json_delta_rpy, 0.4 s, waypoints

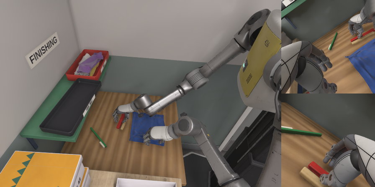R 683 41 35, 19 12 -98, 95 25 21, 27, tips 15 30 134, 25 72 136, 6 73 135, -11 73 131. L 417 184 164, 9 -8 -99, -98 -19 -7, 39, tips 14 -23 135, 25 -78 136, 7 -78 135, -12 -79 131. Base. Camera 363 647 885, 22 -71 -66, -94 -33 4

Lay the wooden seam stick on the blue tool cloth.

{"right": {"position": {"x": -3.5, "y": -2.0, "z": -8.1}, "rotation": {"roll": 0.1, "pitch": 0.0, "yaw": -0.1}, "grip": 0.28, "thumb": {"thumb_x": -0.6, "thumb_y": -2.0, "thumb_z": 0.3}, "index": {"index_x": -0.1, "index_y": -0.1, "index_z": -0.1}, "middle": {"middle_x": -0.2, "middle_y": -0.3, "middle_z": -0.1}, "ring": {"ring_x": -0.7, "ring_y": -0.7, "ring_z": 0.0}}, "left": {"position": {"x": 0.3, "y": -0.4, "z": -0.2}, "thumb": {"thumb_x": -0.2, "thumb_y": 0.1, "thumb_z": 0.0}, "middle": {"middle_x": -0.1, "middle_y": 0.2, "middle_z": 0.0}, "ring": {"ring_x": 0.0, "ring_y": -0.1, "ring_z": 0.0}}, "base": {"forward": 0.1, "left": 0.0, "turn_left": 0.0}}
